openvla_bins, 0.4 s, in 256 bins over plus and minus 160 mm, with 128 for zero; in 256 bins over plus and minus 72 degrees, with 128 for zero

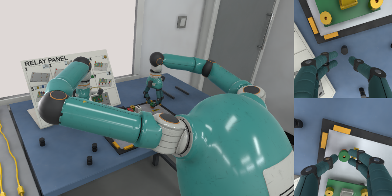R 28 22 1236, -8 89 45, 80 33 -50, 23, tips 0 -20 146, 12 20 147, -12 19 147. L -273 81 1022, -8 88 47, 28 47 -84, 24, tips 0 22 146, 12 -20 146, -12 -20 147. Base. Camera 623, 8 -89 -46

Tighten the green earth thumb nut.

128 130 129 129 124 126 6 128 142 122 128 118 125 128 118 124 128 128 128 128 128 128 49 128 128 128 128 128 128 128 128 128 128 128 128
